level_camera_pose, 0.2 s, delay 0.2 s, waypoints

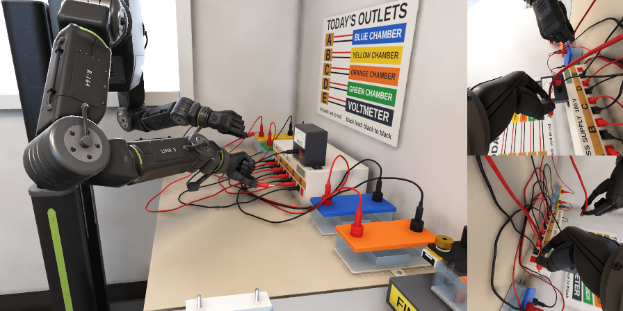R 55 321 796, 80 60 -4, 10 -7 99, 0, tips 17 33 104, 15 49 106, 6 37 55, -8 35 49, -18 35 45. L 32 236 968, 84 47 28, -45 29 85, 0, tips 17 -31 103, 14 -48 105, 6 -37 56, -8 -34 50, -18 -34 45. Base. Camera 410, 0 30 95, 100 0 0
R514580449580560496510493599000t500500500i500500500m500500500r500500500l500500500 L508559492584547528455529585000t500500500i500500500m500500500r500500500l500500500 B500500500

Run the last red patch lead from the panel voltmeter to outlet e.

R527585457577558527477486596000t500507497i500494498r500499501l500499500 L525561472585553497483533593000t501495498i500505498m500500501
